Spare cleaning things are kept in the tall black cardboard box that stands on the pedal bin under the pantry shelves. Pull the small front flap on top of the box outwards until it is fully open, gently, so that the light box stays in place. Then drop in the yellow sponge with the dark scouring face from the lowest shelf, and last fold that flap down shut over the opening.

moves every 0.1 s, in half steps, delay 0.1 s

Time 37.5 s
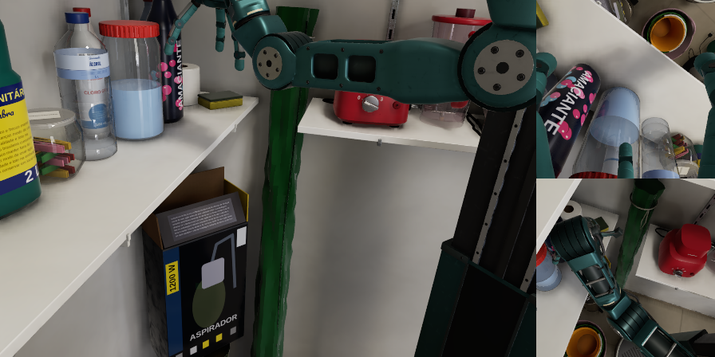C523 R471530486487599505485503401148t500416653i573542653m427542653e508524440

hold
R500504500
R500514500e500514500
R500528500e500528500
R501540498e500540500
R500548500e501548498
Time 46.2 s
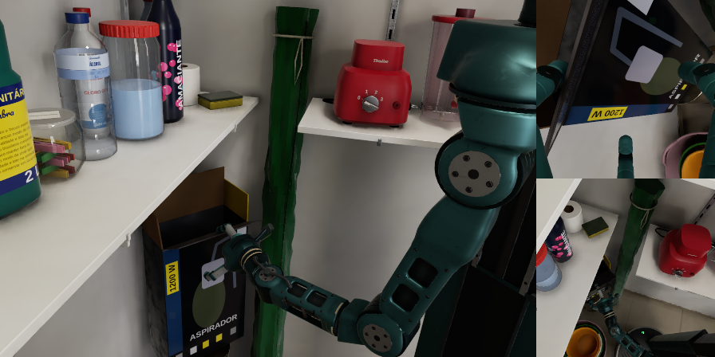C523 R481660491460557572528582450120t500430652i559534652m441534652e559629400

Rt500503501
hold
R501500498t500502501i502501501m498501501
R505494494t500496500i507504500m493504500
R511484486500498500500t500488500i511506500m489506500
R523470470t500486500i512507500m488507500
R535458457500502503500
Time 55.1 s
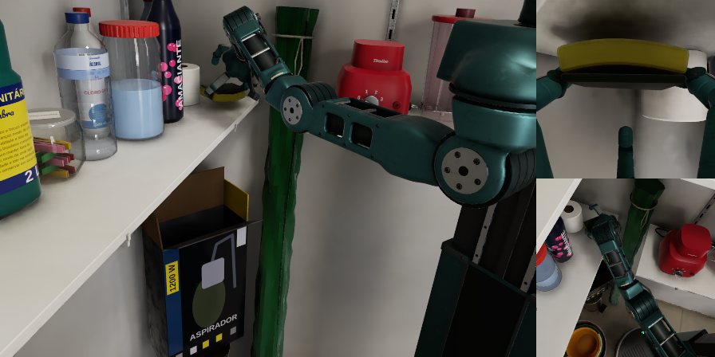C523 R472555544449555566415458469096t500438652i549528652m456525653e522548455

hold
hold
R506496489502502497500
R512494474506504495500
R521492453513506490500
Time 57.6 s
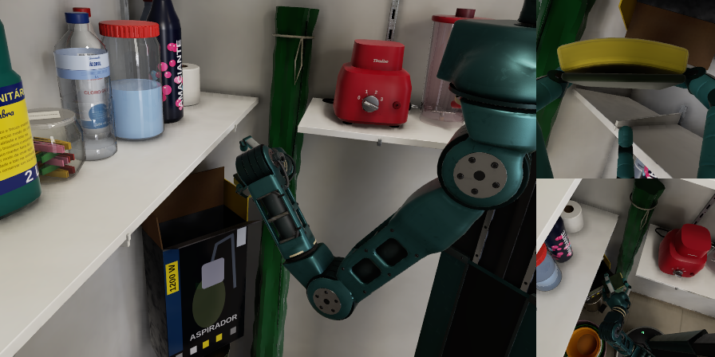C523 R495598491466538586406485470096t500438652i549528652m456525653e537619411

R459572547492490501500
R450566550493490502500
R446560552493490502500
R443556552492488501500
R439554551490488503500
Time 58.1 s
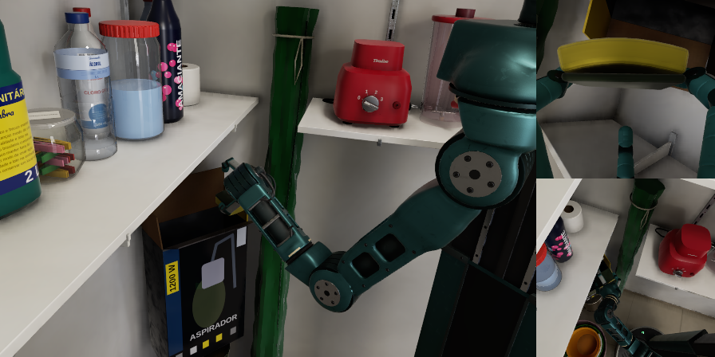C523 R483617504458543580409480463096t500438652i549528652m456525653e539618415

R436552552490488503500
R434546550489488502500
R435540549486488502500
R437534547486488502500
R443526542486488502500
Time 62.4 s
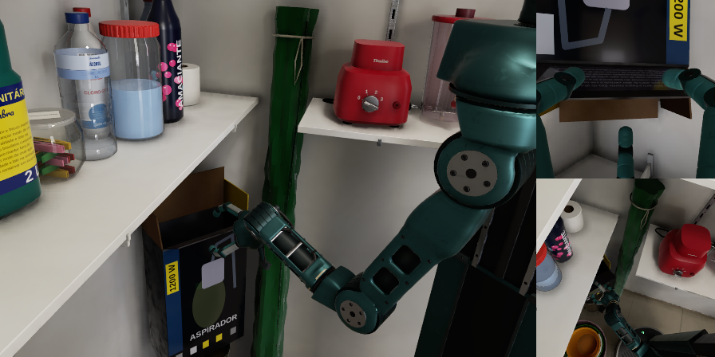C523 R478645496435547560424456452089t500444653i545526653m455526653e550625410

R486466519
R486458519
R481456526
R477462530
R473468535
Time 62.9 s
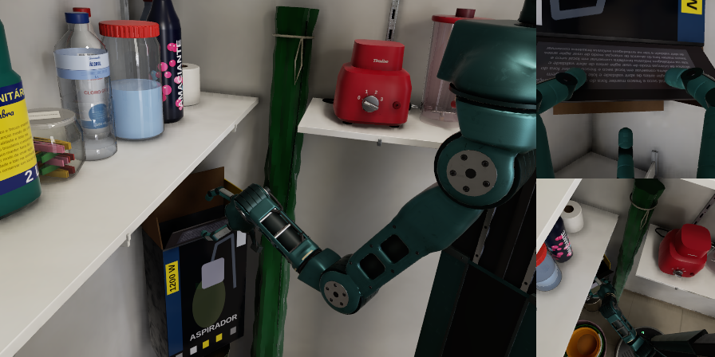C523 R472636503435547560424456452092t500445653i547527653m453527653e543620417

R470476540
R469486541
R467498540
R467508540
R471520538
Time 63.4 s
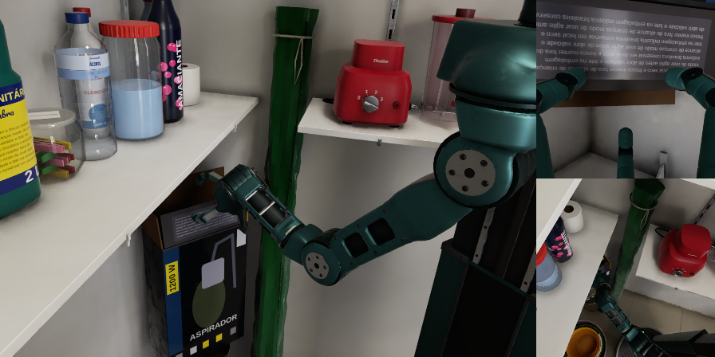C523 R464631514435547560424456452092t500446653i547527653m453527653e535611426

R475528533
R481532526
R486532519
R490530513502500501500
R493528510
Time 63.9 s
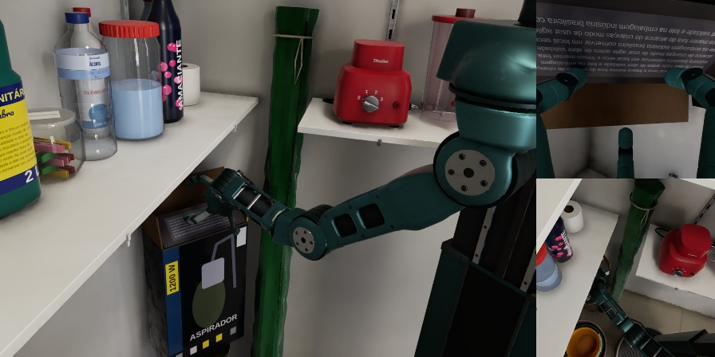C523 R458639522435547560424456452091t500446653i547527653m453527653e529602433

R495526506
R498520503
R500516500
R500514500
R500512500
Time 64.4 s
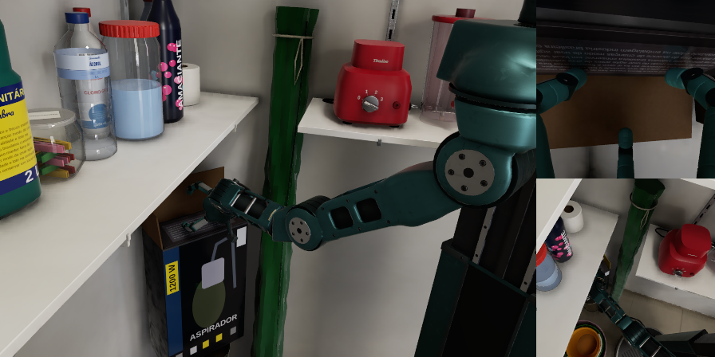C523 R457645524435546560424456452091t500446653i547527653m453527653e527599435

R500510500
R500508500
R500506500t500499500
R500504500
hold
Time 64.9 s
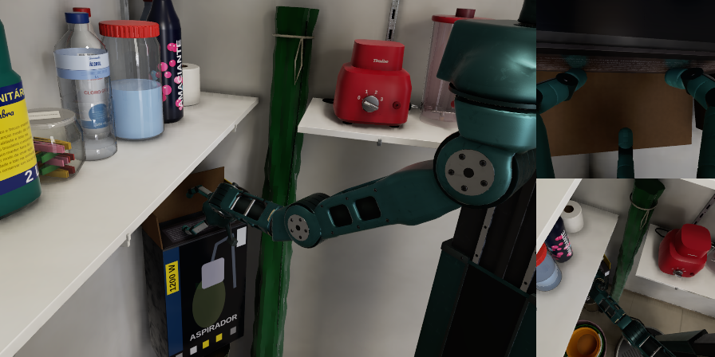C523 R457648524435546560424456452091t500446653i547527653m453527653e527598435

hold
R502494497t500493500i504503500m495503500
R506484492t500486499i509505500m490506500
R516472479t500484499i513508499m487508499
R529468462t500484500i515509500m485509500
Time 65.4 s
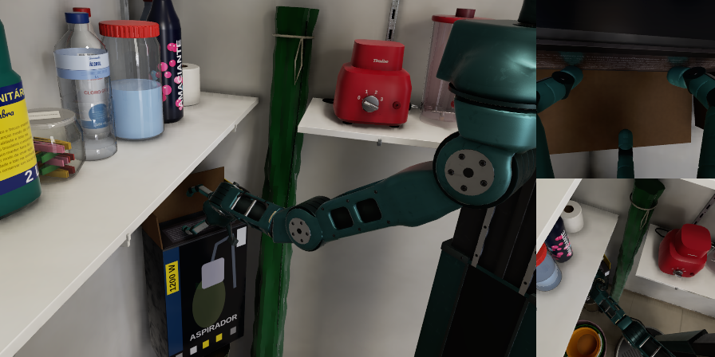C523 R457646523435547560424456452102t500439653i551529653m449530653e528600434

R542472444t500484500i516509499m485509499
R551478433498500499500t500490501i513507500m487507500
R554484428t500492500
R556490427
R556490427t500499500
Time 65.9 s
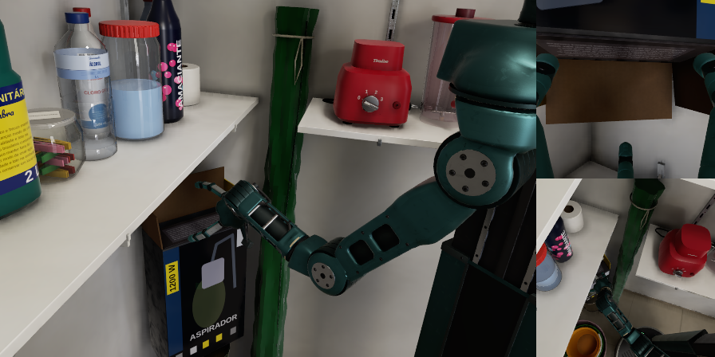C523 R469640508436548560424456453148t500417653i573542652m427542652e540617421

R555490431
R549490439502500501500
R541492449
R529494465502500501500
R517496478
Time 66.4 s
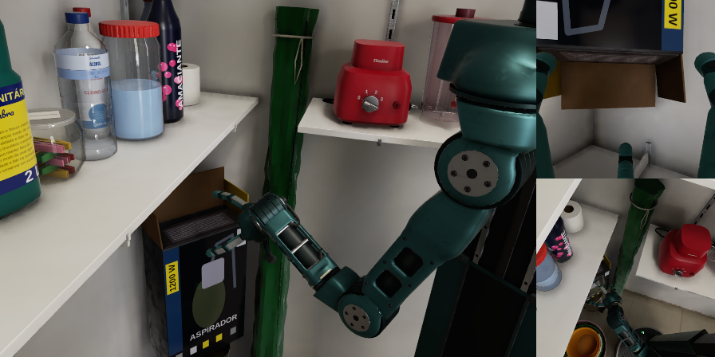C523 R482637490435547560424456452148t500416653i573542653m427542653e553626407

R507498490
hold
hold
hold
hold
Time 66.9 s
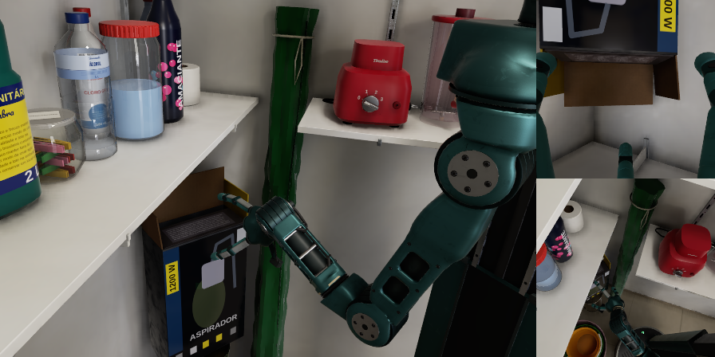C523 R485637487435547560424456452148t500416653i573542653m427542653e555628405

hold
hold
hold
hold
hold
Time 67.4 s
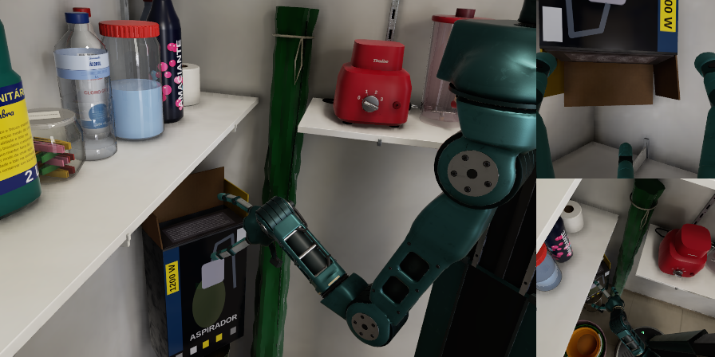C523 R485637487435547560424456452148t500416653i573542653m427542653e555627405

done
